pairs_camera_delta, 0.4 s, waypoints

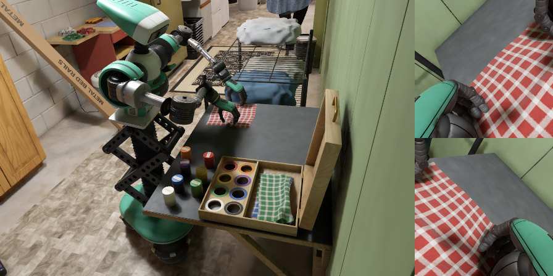R 109 -93 1610, 11 81 58, 99 -8 -8, 39, tips 15 20 124, 21 74 125, 4 74 125, -12 74 122, -28 76 109. L 162 -195 1775, 9 86 50, -86 -19 48, 44, tips 15 -17 125, 21 -76 125, 4 -76 126, -13 -77 122, -28 -79 109. Base. Camera 837, -8 -83 -55

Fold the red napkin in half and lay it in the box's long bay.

R: position x=+1 y=+6 z=+4 grip=+1 thumb thumb_x=+0 thumb_y=+0 thumb_z=+0 index index_x=+0 index_y=+0 index_z=+0 middle middle_x=+0 middle_y=+0 middle_z=+0 ring ring_x=+0 ring_y=+0 ring_z=+0 little little_x=+0 little_y=+0 little_z=+0 | L: position x=+0 y=+2 z=+2 rotation rx=-0.1 ry=+0.1 rz=-0.1 grip=-1 thumb thumb_x=+2 thumb_y=-1 thumb_z=+0 index index_x=+0 index_y=+0 index_z=+0 middle middle_x=+0 middle_y=+0 middle_z=+0 ring ring_x=+0 ring_y=+0 ring_z=+0 little little_x=+0 little_y=+0 little_z=+0 | base forward=+0 left=+0 turn_left=+0.0
